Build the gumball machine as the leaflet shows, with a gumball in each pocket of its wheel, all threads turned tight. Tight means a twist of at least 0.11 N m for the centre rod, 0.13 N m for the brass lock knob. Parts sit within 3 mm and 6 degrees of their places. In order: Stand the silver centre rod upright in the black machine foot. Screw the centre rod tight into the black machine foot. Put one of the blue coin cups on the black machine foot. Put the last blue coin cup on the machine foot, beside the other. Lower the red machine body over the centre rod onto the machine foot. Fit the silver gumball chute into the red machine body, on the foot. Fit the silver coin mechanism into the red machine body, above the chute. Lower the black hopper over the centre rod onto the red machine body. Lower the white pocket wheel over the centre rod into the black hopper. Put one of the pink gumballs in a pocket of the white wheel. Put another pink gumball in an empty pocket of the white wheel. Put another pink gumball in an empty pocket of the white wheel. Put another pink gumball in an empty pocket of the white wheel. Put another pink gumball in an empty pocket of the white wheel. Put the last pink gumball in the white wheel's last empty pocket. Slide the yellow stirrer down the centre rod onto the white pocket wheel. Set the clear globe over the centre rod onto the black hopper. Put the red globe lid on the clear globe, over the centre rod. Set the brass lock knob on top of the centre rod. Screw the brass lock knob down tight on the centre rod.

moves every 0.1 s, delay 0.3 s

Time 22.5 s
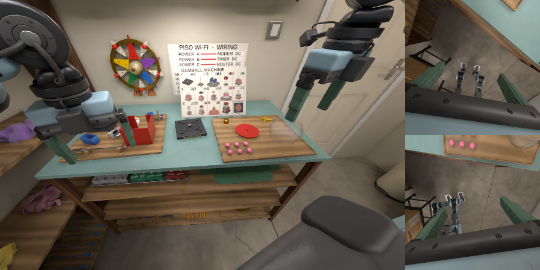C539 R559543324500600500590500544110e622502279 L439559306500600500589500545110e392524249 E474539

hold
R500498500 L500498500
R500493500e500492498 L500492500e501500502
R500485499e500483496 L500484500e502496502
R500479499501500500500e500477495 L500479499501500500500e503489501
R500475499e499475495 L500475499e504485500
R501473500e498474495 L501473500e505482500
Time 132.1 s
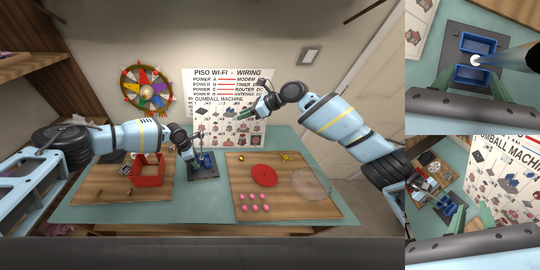C544 R538594375438570535549500587029e609570290 L488645352535593506517500401069e413565305 E500544

L499505499
L498505499500500500500
hold
L499506499
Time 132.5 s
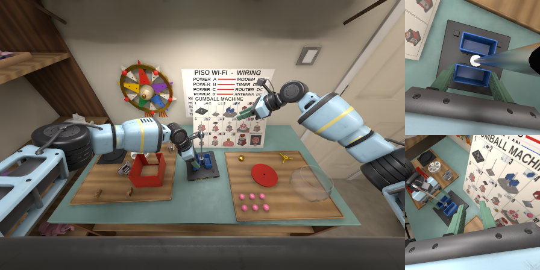C544 R538594375438570535549500587029e609570290 L488645352536593506517500401069e413564306 E500544

L500506500
L501506500
hold
hold
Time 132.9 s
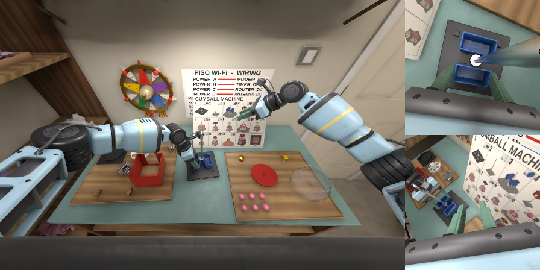C544 R538594375438570535549500587029e609570291 L488645352536593506517499401069e413564305 E500544

L500507499
L500508499
hold
L500509499
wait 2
L500506500
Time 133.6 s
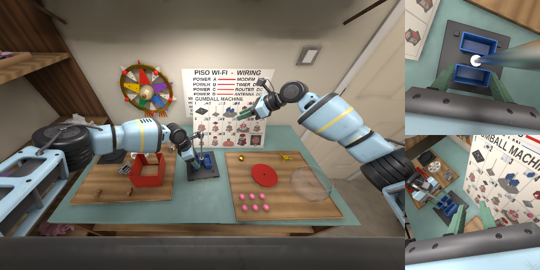C544 R538594375438570535549500587029e609570291 L488646352536593506517499401069e413565306 E500544

L500504500
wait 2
L501504499
hold
L500504498
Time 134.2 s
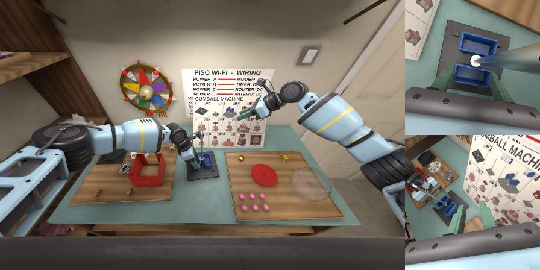C544 R538594375438570535549500587029e609570290 L488645352536593505517499401069e413564305 E500544

L499504498
L498504498
L497504499
L497504500
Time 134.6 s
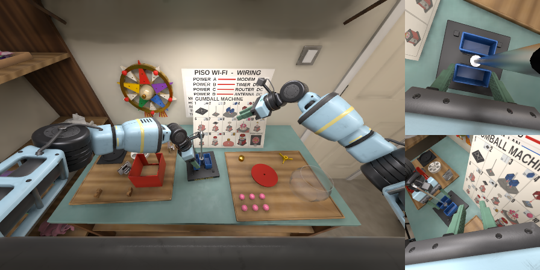C544 R538594375438570535549500587029e609570290 L488645352536593506517500401069e413564305 E500544

L498504501
L500504502
L501504502
L502504501
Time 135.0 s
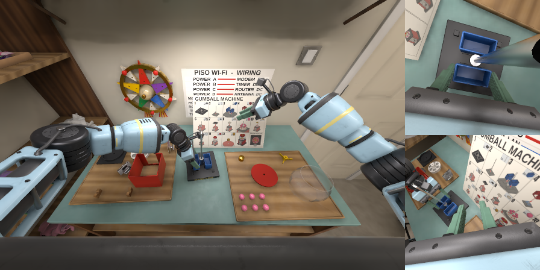C544 R538594375438570535549500587029e609570290 L488645352536593506517499401069e413565305 E500544

L502504500
L502504498
L500504497
L498504497
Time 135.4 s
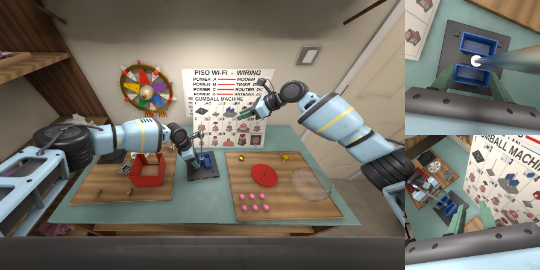C544 R538594375438570535549500587029e609570290 L489645352536593505517499401069e414565306 E500544

L497504497
L498504499
L498505500
L499507500
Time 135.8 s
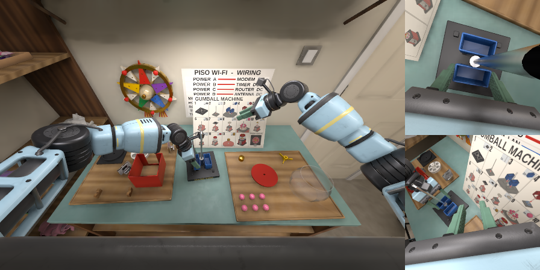C544 R538594375438570535549500587029e609570290 L489645352536593507517500401069e413564305 E500544

L499508500
hold
hold
L498505500
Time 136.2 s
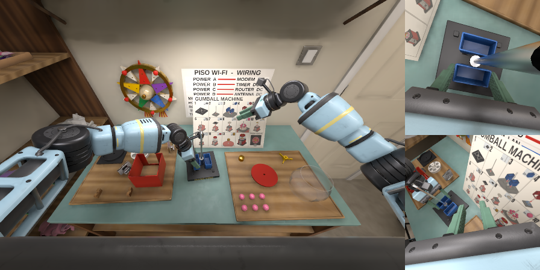C544 R538594376438570535549500587029e609570291 L489646352537593506517499401069e413565306 E500544

L498502500
L498499500
L498496500
L500496500
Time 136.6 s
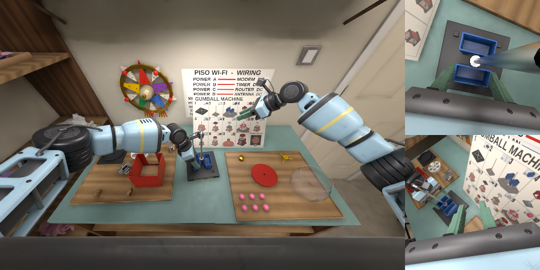C544 R538594375438570535549500587029e609570290 L488645352536593506517499401069e413565305 E500544

hold
hold
hold
L500501499
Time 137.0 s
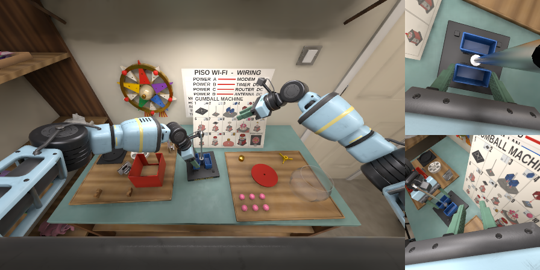C544 R538594375438570535549500587029e609570290 L488644352535593506517500401069e413564305 E500544

L500502499
L500504499
L500504500
L501504500
L501503500
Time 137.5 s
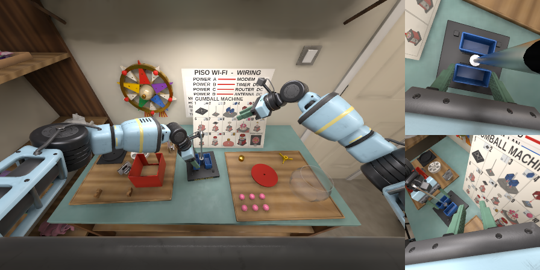C544 R538594375438570535549500587029e609570290 L488645352535593506517500401069e413564305 E500544

L500504500
L499504500
L498505500
hold
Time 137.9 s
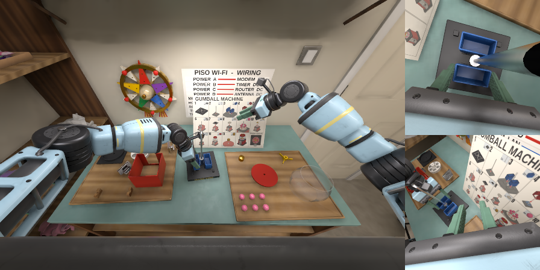C544 R538594375438570535549500587029e609570290 L488645352536593506517500401069e413565305 E500544

hold
L500506500
hold
L501506500
hold
L500507500e502499501
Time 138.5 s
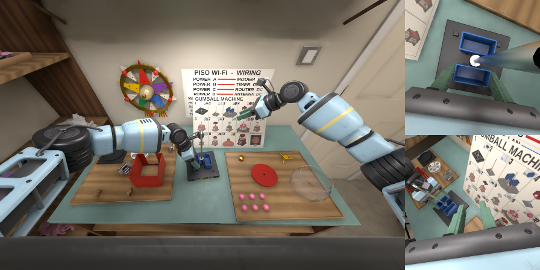C544 R538594375438570535549500587029e609570291 L489645352536593505517499401069e413565305 E500544

L499508500
hold
hold
L500509499
hold
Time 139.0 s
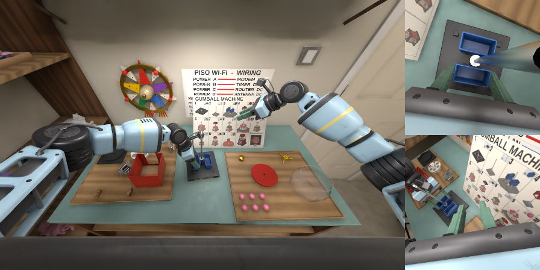C544 R538594375438570535549500587029e609570291 L488645352536593505517499401069e413564306 E500544

hold
L499506500
L499505500
L500504500
hold
L501504499
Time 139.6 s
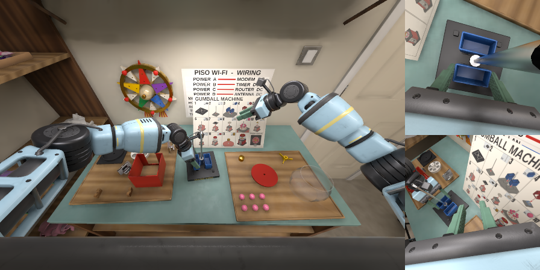C544 R538594375438570535549500587029e609570290 L488645352536593506517499401069e413564305 E500544

hold
L500504498
L499504498
L498504498
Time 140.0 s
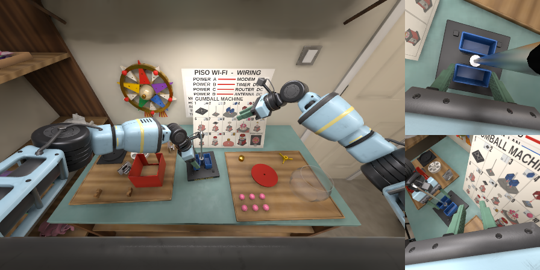C544 R538594375438570535549500587029e609570290 L489645352536593506517500401069e413564305 E500544

L498504499
L498504500
L498504502
L499504502
